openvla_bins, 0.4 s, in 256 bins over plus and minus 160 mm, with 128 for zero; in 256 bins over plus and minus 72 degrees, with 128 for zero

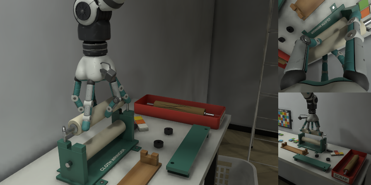R -106 48 693, 1 95 31, -89 -14 43, 39, tips 0 -27 146, 95 -31 143, 16 23 146, -16 23 146, -98 -32 141. Camera 409, 0 -95 -32

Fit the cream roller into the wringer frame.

128 135 130 128 128 128 40 128 128 128 128 128 128 128 128 128 127 127 128 128 128 128
